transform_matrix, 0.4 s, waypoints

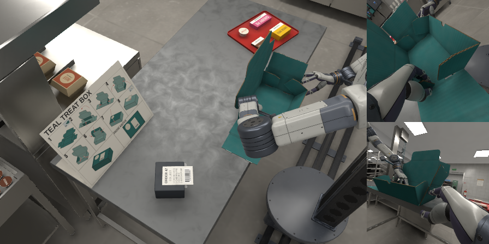R 271 -200 852, 40 71 -58, 72 14 68, 63, tips 21 36 125, 23 109 123, 4 119 124, -13 117 118, -28 105 102. L 409 111 862, 1 10 -100, -2 99 10, 23, tips 15 -44 122, 21 -57 121, 3 -107 124, -12 -102 122, -28 -82 109. Base. Camera 229 964 2010, 31 -50 -81, -85 -53 0
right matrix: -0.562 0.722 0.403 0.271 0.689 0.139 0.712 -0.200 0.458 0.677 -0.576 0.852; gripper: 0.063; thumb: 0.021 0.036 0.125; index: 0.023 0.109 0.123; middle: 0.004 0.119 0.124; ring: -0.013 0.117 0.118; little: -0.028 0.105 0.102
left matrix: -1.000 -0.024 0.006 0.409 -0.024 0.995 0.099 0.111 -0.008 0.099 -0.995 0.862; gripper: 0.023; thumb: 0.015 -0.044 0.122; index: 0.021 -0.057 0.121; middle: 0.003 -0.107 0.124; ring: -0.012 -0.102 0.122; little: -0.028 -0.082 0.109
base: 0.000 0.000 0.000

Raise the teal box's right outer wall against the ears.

right matrix: -0.349 0.858 0.378 0.263 0.695 -0.034 0.719 -0.179 0.629 0.513 -0.584 0.866; gripper: 0.066; thumb: 0.021 0.035 0.125; index: 0.020 0.115 0.121; middle: 0.004 0.119 0.123
left matrix: -1.000 -0.022 -0.003 0.409 -0.022 0.992 0.127 0.113 0.000 0.127 -0.992 0.855; gripper: 0.008; thumb: 0.016 -0.054 0.118; index: 0.021 -0.050 0.119; middle: 0.003 -0.110 0.125; little: -0.028 -0.083 0.109
